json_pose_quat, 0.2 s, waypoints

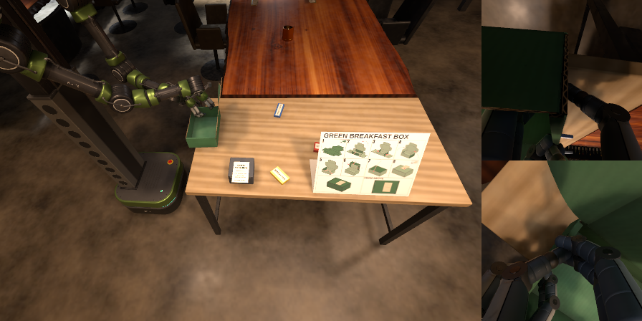R 612 120 887, 32 18 -93, 72 -69 11, 0, tips 0 4 138, 12 1 143, -12 3 145. L 552 121 833, 44 0 -90, -3 100 -2, 4, tips 0 8 143, 12 -13 145, -12 -12 147. Base. Camera 938 -889 1817, -11 56 -82, 99 8 -7
{"right": {"position": [0.612, 0.120, 0.887], "rotation": [0.019, -0.899, -0.396, -0.186], "gripper": 0.000, "thumb": [0.000, 0.004, 0.138], "index": [0.012, 0.001, 0.143], "middle": [-0.012, 0.003, 0.145]}, "left": {"position": [0.552, 0.121, 0.833], "rotation": [0.228, -0.015, 0.974, -0.004], "gripper": 0.004, "thumb": [0.000, 0.008, 0.143], "index": [0.012, -0.013, 0.145], "middle": [-0.012, -0.012, 0.147]}, "base": [0.000, 0.000, 0.000]}

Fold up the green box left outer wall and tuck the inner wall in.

{"right": {"position": [0.606, 0.118, 0.869], "rotation": [0.019, -0.901, -0.397, -0.173], "thumb": [0.000, 0.014, 0.133], "index": [0.012, -0.011, 0.138], "middle": [-0.012, -0.015, 0.137]}, "left": {"position": [0.552, 0.120, 0.832], "rotation": [0.227, -0.016, 0.974, -0.005], "gripper": 0.000, "thumb": [0.000, 0.007, 0.142], "index": [0.012, -0.011, 0.144], "middle": [-0.012, -0.010, 0.146]}}
